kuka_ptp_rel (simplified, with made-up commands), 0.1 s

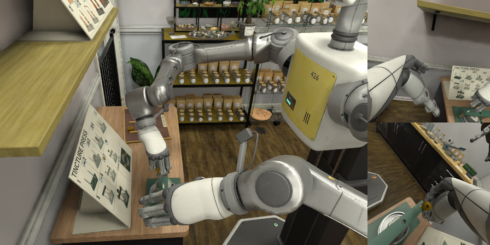R joints 70 38 -68 100 101 -61 -40, 574 24 968, 0 0 -100, -32 95 0, 21, tips 16 32 134, 26 69 135, 6 68 135, -11 46 60. L joints 13 89 -10 135 66 -44 89, 563 312 1163, 16 -65 -74, -97 -24 0, 104, tips 9 10 133, 25 -112 135, 6 -113 135, -11 -113 131. Torso joints 774. Base. Camera 611 691 1600, -14 -82 -56, -99 15 2

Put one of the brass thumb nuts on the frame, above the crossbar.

R: PTP_REL {A1 -0.17, A2 -1.01, A3 -0.06, A4 -1.01, A5 0.33, A6 -0.63, A7 -1.79}
R: GRIP(5.9)
L: PTP_REL {A1 0.13, A2 -0.04, A3 -0.08, A4 0.04, A5 -0.06, A6 -0.10, A7 0.07}
